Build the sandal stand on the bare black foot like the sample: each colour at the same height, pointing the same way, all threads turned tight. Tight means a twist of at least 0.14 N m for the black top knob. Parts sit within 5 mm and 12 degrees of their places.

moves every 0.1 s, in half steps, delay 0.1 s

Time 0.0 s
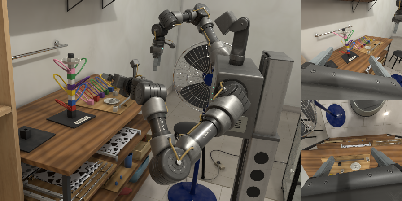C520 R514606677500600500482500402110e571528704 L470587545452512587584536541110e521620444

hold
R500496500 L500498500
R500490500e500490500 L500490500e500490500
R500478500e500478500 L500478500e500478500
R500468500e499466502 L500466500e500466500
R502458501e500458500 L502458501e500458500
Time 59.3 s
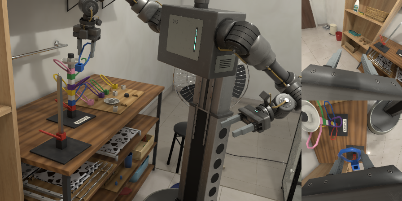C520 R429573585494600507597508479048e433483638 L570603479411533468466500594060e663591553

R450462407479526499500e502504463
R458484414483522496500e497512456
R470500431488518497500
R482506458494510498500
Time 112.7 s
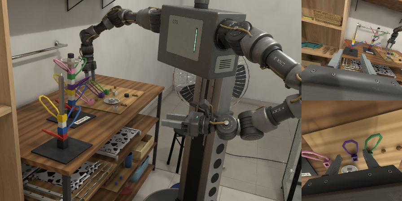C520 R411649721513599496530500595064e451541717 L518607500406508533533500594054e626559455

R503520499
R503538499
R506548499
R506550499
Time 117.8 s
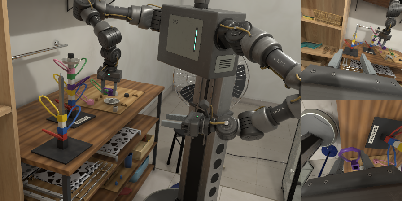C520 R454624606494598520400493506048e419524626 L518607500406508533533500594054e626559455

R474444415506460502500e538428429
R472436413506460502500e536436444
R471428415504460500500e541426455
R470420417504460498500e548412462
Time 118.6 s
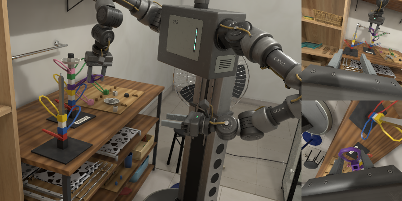C520 R443596572483596520413495452048e436495605 L518607499406508533533500594054e626559455

R470410431496460491500
R470416431496460491500
R470426431495462490500
R469438433496462488500
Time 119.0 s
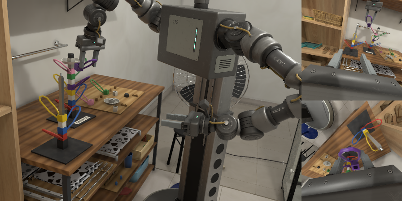C520 R437578558485598514429499430048e443484605 L518607500406508533533500594054e626559455

R470454436493462488500
R471470441493464488500
R476486452492470490500
R482498465494478494500
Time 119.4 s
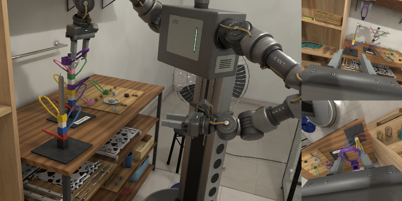C520 R431568544491599507450501414048e447482600 L518607500406508533533500594054e626559455

R491502480495488497500
hold
hold
hold
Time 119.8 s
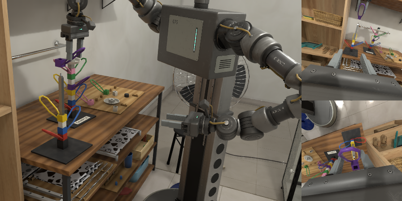C520 R428567539494600503459500409048e448483598 L518607499406508533533500594054e626559455

hold
hold
R502500501
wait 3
R499514502501500498500
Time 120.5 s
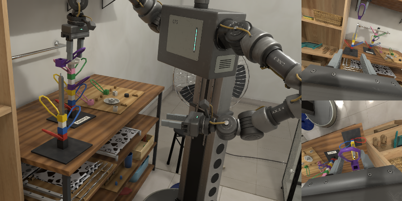C520 R429567540494600502459500409048e447483598 L518607500406508533533500594054e626559455

R498530503499500497500
R498540503
R496538502
R499538502
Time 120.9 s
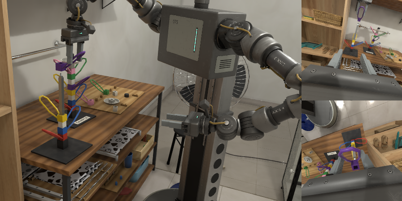C520 R428572540495600502459500409048e445486598 L518607499406508533533500594054e626559455

R500540500
R503554499
R500570500
R499588502
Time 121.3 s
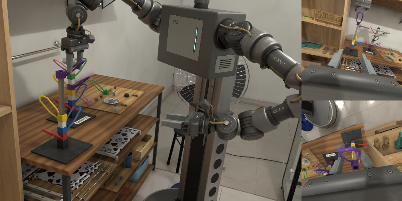C520 R428581540495600502459500409048e442491597 L518607500406508533533500594054e626559455

R499600502
R499606502
R500604500
R501596498
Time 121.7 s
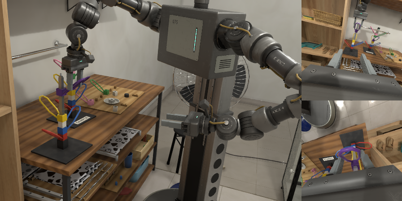C520 R428601540495600502459500409048e438503594 L518607500406508533533500594054e626559455

R500580500e486568489
R502558501e487554499
R499538502e490540501
R500518500
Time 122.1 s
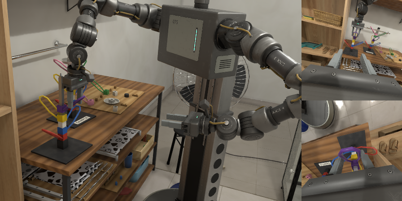C520 R428618540495600502458500409048e435517592 L518607499406508533533500594054e626559455

hold
hold
hold
hold
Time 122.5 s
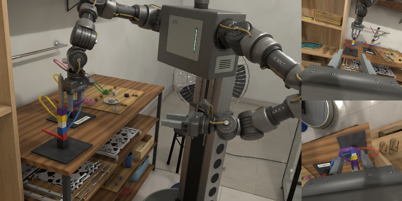C520 R428620540495600502459500409048e435519592 L518607500406508533533500594054e626559455

R499500502500500500516
hold
hold
hold
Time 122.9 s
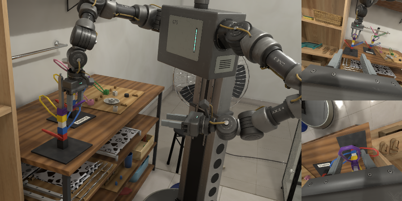C520 R428620540495600502459500409061e434519592 L518607500406508533533500594054e626559455

hold
hold
R502484501
R504456500
R514440516498504499500
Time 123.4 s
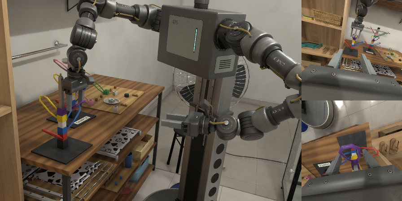C520 R428618540495600502459500409064e434518592 L518607500406508533533500594054e626559455

R527442543494514501500
R540466571493522503500
R547498587492528502500
R547528594492530502500
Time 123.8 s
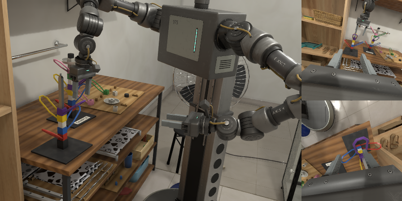C520 R435609550493600499449496414064e431510602 L518607499406507533533500594054e626559455

R547544594490530501500
R546548588491530499500
R542552586490530496500
R540556590490530494500e475546562
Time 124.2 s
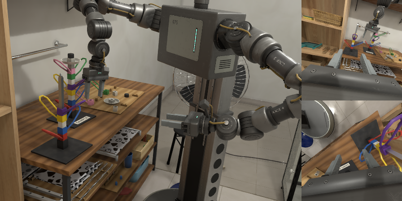C520 R444617568492599494432490427064e424515616 L518607500406508533533500594054e626559455

R537560590489530491500
R534560588488528490500
R529560588486528489500
R527556591484530488500e488582635
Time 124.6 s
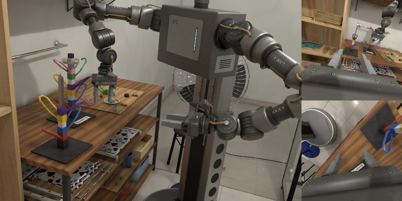C520 R451629586496599486418489444064e418526631 L518607500406508533533500594054e626559455

R525550594484532488500e502588660
R520544598481532488500e525578684
R518538599480530490500
R516534601479530492500
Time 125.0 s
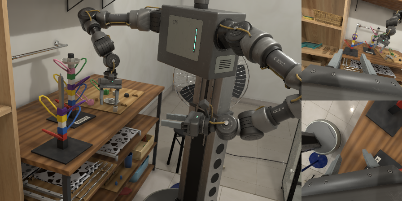C520 R456639606500597475407491465064e419543662 L518607500406508533533500594054e626559455

R514530601479532492500
R511526602478532493500
R510526604478532493500
R509526601477532495473
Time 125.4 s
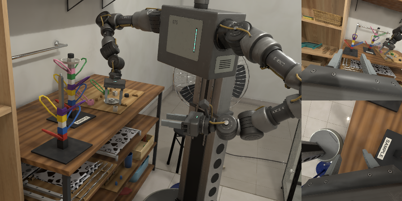C520 R459645626498592461401493488064e437549701 L518607500406508533533500594054e626559455

R506528601476532497500
R505528600478532498500
R504530602478532498500
R505530600477532499500
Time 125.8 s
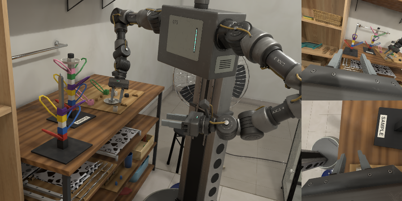C520 R460651647491586449401496511037e455543720 L518607500406508533533500594054e626559455

R502530596478532500500
R503526585480528502500
R502520568485522502500e497532493 Le500498500
R502512542490514501500
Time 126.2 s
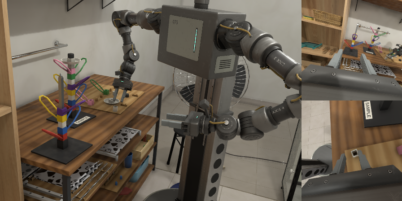C520 R461657666480578440405499531037e457544721 L518607500406508533533500594054e626559455

R501508524
hold
hold
R503500499500500500500
hold
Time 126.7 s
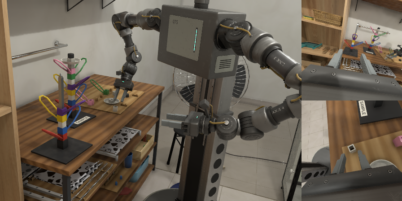C520 R461658670477576439407500536037e457547721 L518607500406508533533500594054e626559455

hold
R496508495500490500500
R491518487500478500500
R485528479500470500500
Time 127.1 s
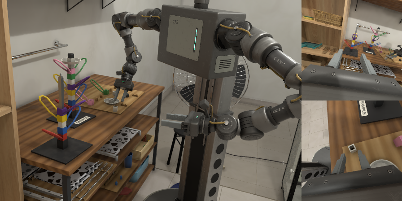C520 R461659670478576438406500534037e457548721 L518607500406508533533500594054e626559455

R486534474500468500500
R488536471500476500500
R493532474500488500500
R498518485
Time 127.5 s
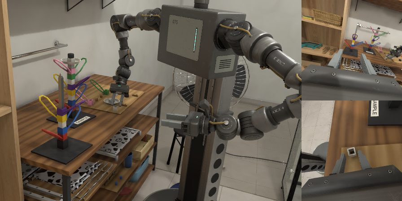C520 R458665665491575435401500514037e455551719 L518607500406508533533500594054e626559455

R499506494
hold
R500500500500498500500
R500500500500498500463
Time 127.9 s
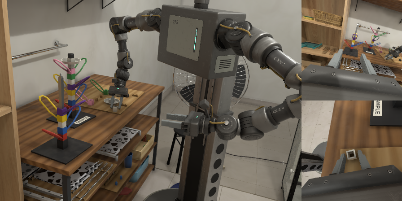C520 R458667663492575435401500513037e454553717 L518607500406508533533500594054e626559455

R500500500
hold
hold
hold
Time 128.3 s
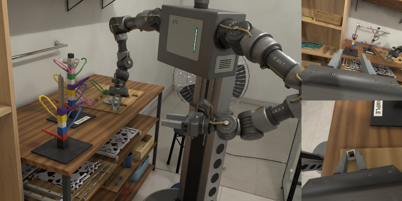C520 R458668663492575435401500512023e454553717 L518607500406508533533500594054e626559455

hold
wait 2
R500470500
R498440496
R491416480501500498500
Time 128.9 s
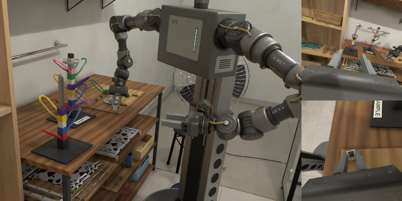C520 R458664663492576435401500512023e454552718 L518607500406508533533500594054e626559455

R484410459
R474414441499502497500
R466424426500502496500
R466432416
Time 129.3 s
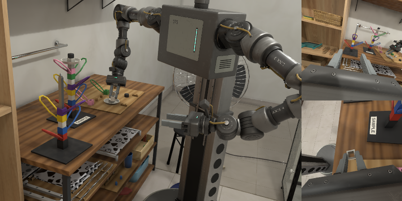C520 R454647653492576435401501513023e459537723 L518607500406507533533500594054e626559455

R466434412500500496500
R469436411500502496500
R470438410500502496500
R473438409498502496500
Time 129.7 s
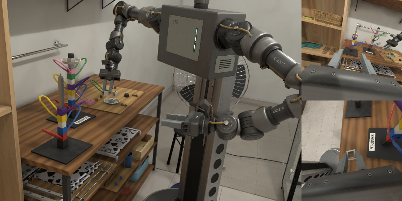C520 R447633636494577436401504514023e459534723 L518607500406508533533500594054e626559455

R475436408498504496500
R477434409497504498500
R477434409497504498500
R476432411497506498500
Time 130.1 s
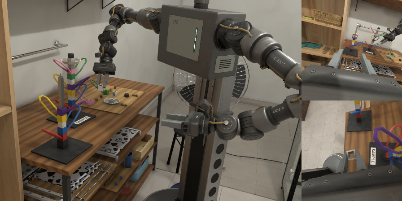C520 R442620617494576435401506516023e453538719 L518607500406508533533500594054e626559455

R473432412496506500500
R471430412497508501500
R468430413496508500500
R465428414494508501500
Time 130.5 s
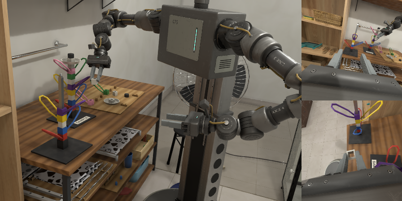C520 R437606599491574433402507521023e443544709 L518607500406508533533500594054e626559455

R464430415494506501500e441498425
R463430417493506503500
R460430418492506505500
R457430418492506505500
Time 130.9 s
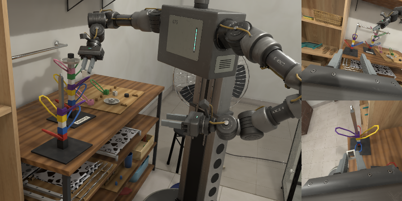C520 R429592582488571431403507525023e431545693 L518607500406508533533500594054e626559455

R456432417492506505500
R455438414495508504500
R455446410500512504500
R458460409507516504500e467464377
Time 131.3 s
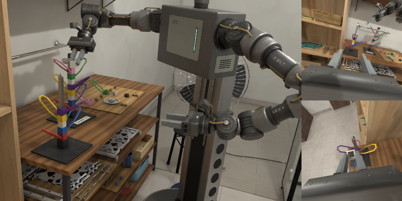C520 R420579565482568429404506529023e423542676 L518607500406508533533500594054e626559455

R463476413515518502500e472456369
R475490432518516502500e483456385
R485498453516512501500e493458410
R492504479509508501500e499474454
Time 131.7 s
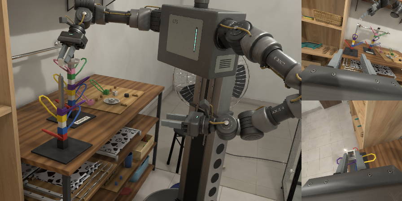C520 R413574548474574438408501539023e417534652 L518607499406508533533500594054e626559455

hold
R499500502500500500500
R501502503
hold
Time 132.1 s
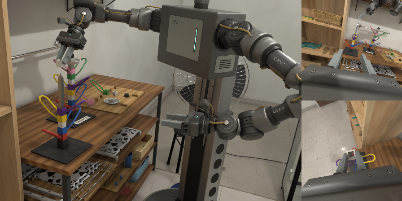C520 R413574547472575440409500542023e417531646 L518607500406508533533500594054e626559455

R500508500
R499524502500502500500
R498536503
R498540503
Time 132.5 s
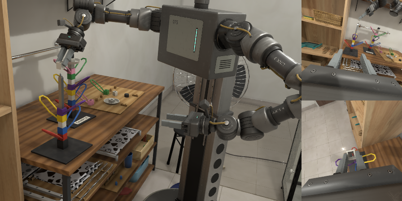C520 R413578547472576441409500542023e417532646 L518607499406508533533500594054e626559455

R499540502
R500540500
R500552500
R500568500
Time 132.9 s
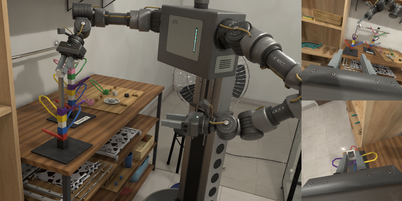C520 R412586547472575441409500542023e417538647 L518607500406508533533500594054e626559455

R500588500
R499602502
R499604502
R501596503
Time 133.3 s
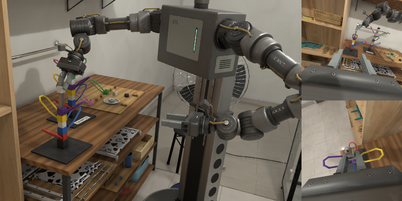C520 R412604547472576441409500542023e418549648 L518607500406508533533500594054e626559455

R502578501e511544509
R502556501
R500532500
hold
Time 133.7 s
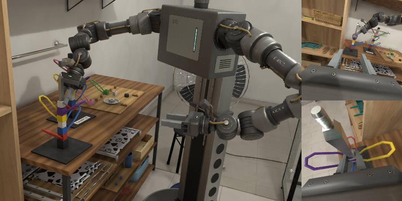C520 R412619547472576441409500542023e420559650 L518607500406508533533500594054e626559455

R500502500
hold
hold
R500502500500500500514
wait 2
